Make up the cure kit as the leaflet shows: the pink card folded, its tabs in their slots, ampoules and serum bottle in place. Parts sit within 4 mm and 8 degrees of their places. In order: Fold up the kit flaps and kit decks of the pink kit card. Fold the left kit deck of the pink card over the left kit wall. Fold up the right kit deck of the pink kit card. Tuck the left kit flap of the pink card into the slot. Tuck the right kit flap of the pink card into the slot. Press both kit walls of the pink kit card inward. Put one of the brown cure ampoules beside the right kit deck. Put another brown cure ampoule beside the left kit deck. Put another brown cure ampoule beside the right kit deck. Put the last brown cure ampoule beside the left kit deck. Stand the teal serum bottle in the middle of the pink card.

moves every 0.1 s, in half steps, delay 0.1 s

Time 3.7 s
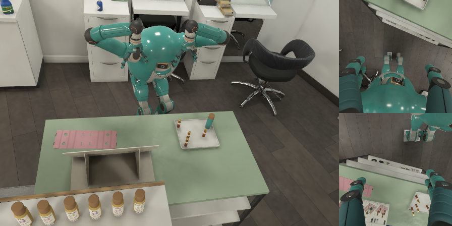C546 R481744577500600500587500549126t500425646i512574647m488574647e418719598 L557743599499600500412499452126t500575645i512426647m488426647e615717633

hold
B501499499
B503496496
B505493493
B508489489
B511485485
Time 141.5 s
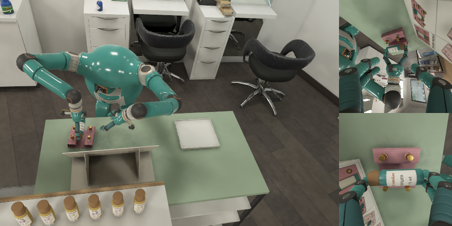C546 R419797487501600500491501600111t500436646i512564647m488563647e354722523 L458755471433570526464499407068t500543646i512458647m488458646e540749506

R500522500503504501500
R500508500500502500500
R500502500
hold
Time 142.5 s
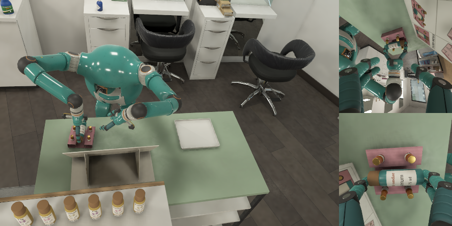C546 R419801487502600500493500600111t500436646i512563647m488563647e353724522 L458755471433570526464499407068t500543646i512458647m488458646e540749506

R503510501498498494500
R503510501
R500510500499500496500
R500512500
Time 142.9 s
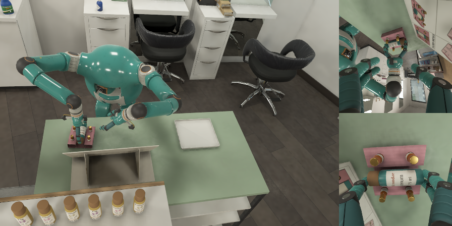C546 R419803487505600499493502600111t500435646i512563647m488563647e352726522 L458755471433570526464499407068t500543646i512458647m488458646e540749506

R500512500500500500500
R500510500
R500510500
R500512500
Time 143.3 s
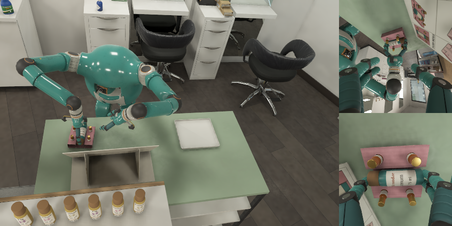C546 R419806487506600499493502600111t500435646i512563647m488563647e352727522 L458755471433570526464499407068t500543646i512458647m488458646e540749506

R498512501
R498510501
R500510500
R500510500
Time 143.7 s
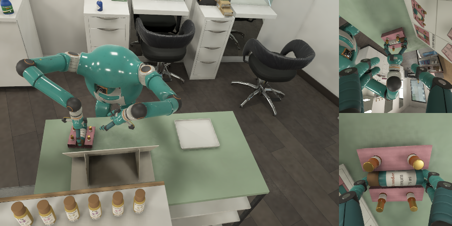C546 R419808487506600499493502600111t500435646i512563647m488563647e352728521 L458755471433570526464499407068t500543646i512458647m488458646e540749506

R500500500
hold
hold
hold
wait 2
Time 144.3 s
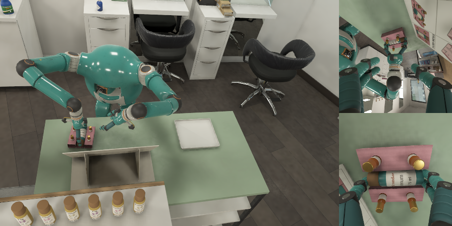C546 R419808487505600499493502600114t500434646i512564647m488564647e352728521 L458755471433570526464499407068t500543646i512458647m488458646e540749506

Rt500520502i500482502m500485502
Rt500510501i500492501m500493501
Rt500499500i500501500m500501500
Rt500498500i500502500m500502500
Rt500497500i500503500m500503500
Rt500497500i500503500m500503500
Rt500496500i500503500m500504500
Ri500503500
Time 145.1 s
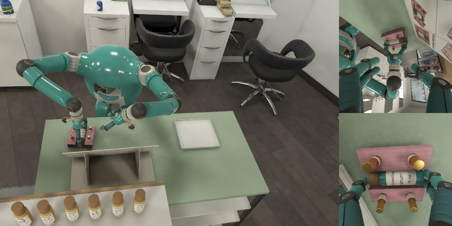C546 R419808487505600499493502600121t500430646i512568647m488568647e352728521 L458755471433570526464499407068t500543646i512458647m488458646e540749506

Rt500499500
hold
hold
Rt500496500i500504500m500504500
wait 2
Rm500501500
R500492500
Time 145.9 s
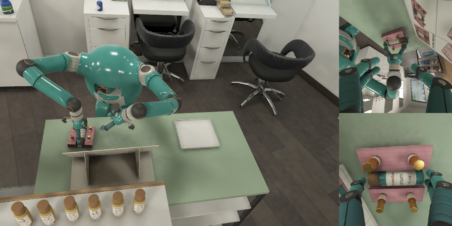C546 R419808487506600499493502600126t500425645i512574646m488574647e352728521 L458755471433570526464499407068t500543646i512458647m488458646e540749506

R500482500
R500464500
R500442500
R500422500
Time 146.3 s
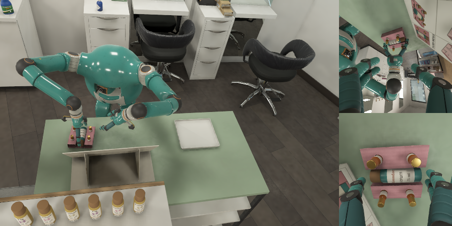C546 R419800487506600498493502600126t500425645i512574646m488574647e351725523 L458755471433570526464499407068t500543646i512458647m488458646e540749506

R501410502
R501410502
R500420500e507468519
R500438500
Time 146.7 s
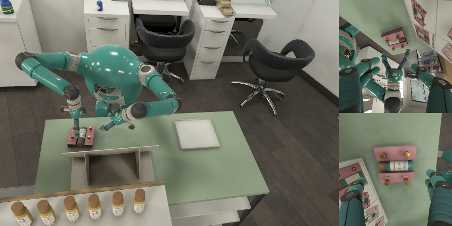C546 R419784487506600498493502600126t500425645i512574646m488574647e352718527 L458755471433570526464499407068t500543646i512458647m488458646e540749506

R501460502
R500480500
hold
R500500500
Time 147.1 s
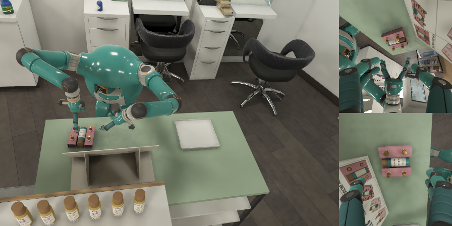C546 R419776487505600498493502600126t500425645i512574646m488574647e352716528 L458755471433570526464499407068t500543646i512458647m488458646e540749506

hold
hold
hold
hold
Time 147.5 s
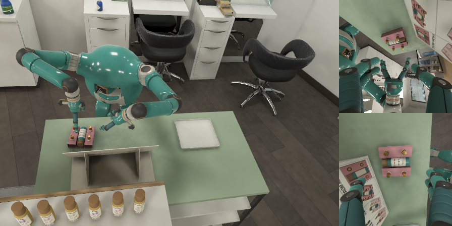C546 R419776487505600499493502600126t500425645i512574646m488574647e352716528 L458755471433570526464499407068t500543646i512458647m488458646e540749506

hold
hold
hold
hold
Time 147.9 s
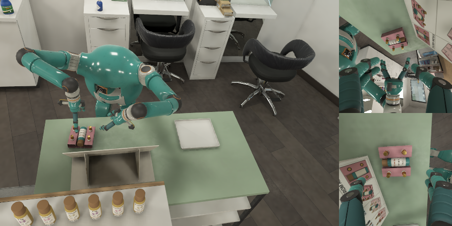C546 R419776487505600499493502600126t500425645i512574646m488574647e352716528 L458755471433570526464499407068t500543646i512458647m488458646e540749506

done
